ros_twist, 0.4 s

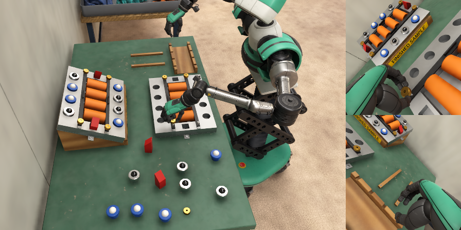R 463 -280 140, 0 0 -100, 97 25 0, 24, tips 15 27 124, 24 66 125, 6 66 126, -10 40 66, -21 39 59. L 542 333 75, 0 0 -100, -97 26 0, 19, tips 15 -31 124, 23 -65 125, 7 -65 125, -10 -42 56, -22 -42 51. Base. Camera 657 1311 1061, -8 -71 -70, -99 12 0

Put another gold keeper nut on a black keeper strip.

right_twist: {linear: {x: 0.000, y: 0.000, z: 0.000}, angular: {x: 0.00, y: 0.00, z: 0.00}}
right_gripper: {position: 0.024}
right_thumb: {thumb_x: 0.000, thumb_y: 0.000, thumb_z: 0.000}
right_index: {index_x: 0.000, index_y: 0.000, index_z: 0.000}
right_middle: {middle_x: 0.000, middle_y: 0.000, middle_z: 0.000}
right_ring: {ring_x: 0.000, ring_y: 0.000, ring_z: 0.000}
right_little: {little_x: 0.000, little_y: 0.000, little_z: 0.000}
left_twist: {linear: {x: -0.002, y: 0.001, z: -0.030}, angular: {x: 0.00, y: 0.00, z: 0.00}}
left_gripper: {position: 0.005}
left_thumb: {thumb_x: 0.000, thumb_y: 0.000, thumb_z: 0.000}
left_index: {index_x: 0.000, index_y: 0.000, index_z: 0.000}
left_middle: {middle_x: 0.000, middle_y: 0.000, middle_z: 0.000}
left_ring: {ring_x: 0.000, ring_y: 0.000, ring_z: 0.000}
left_little: {little_x: 0.000, little_y: 0.000, little_z: 0.000}
cmd_vel: {linear: {x: 0.000, y: 0.000}, angular: {z: 0.000}}
